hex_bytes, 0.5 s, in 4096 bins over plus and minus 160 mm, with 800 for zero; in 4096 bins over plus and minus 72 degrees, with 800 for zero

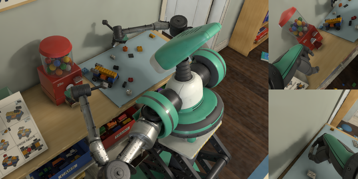R -52 1065 1419, -33 92 22, 54 -1 84, 14, tips 15 26 124, 15 67 125, 7 43 70, -10 40 63, -21 40 56. L -183 963 816, 1 100 0, 44 0 -90, 29, tips 15 -16 124, 15 -77 126, 6 -44 74, -10 -40 66, -21 -40 59. Base. Camera 1140, 5 72 69, 100 -6 0

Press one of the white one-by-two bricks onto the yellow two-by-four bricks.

6D343866693775647EFFF8008008008008008008018017D080280B7CD7FA8087D97FD8007FA800800800B2B800800800800800800800800800800800800800800800800800800
